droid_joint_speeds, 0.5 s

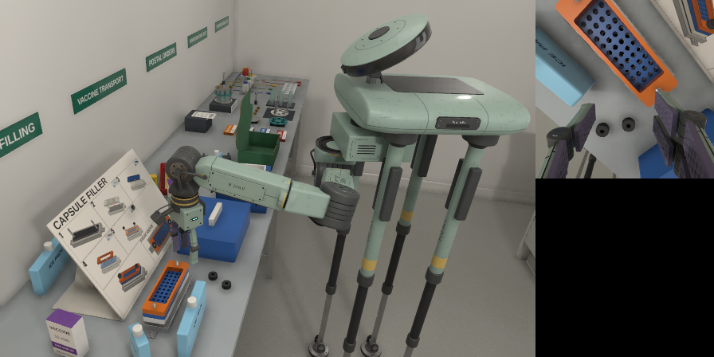R joints -81 105 78 92 75 100 -47, 666 284 142, 1 1 -100, 54 -84 0, 59. Torso joints 615. Base. Camera 585 1128 820, -12 -87 -48, -99 10 6

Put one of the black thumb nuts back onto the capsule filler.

[-0.27, -0.10, -0.05, 0.61, -0.01, -0.08, 1.18, 0.65, -0.002, 0.000, 0.000, 0.000]
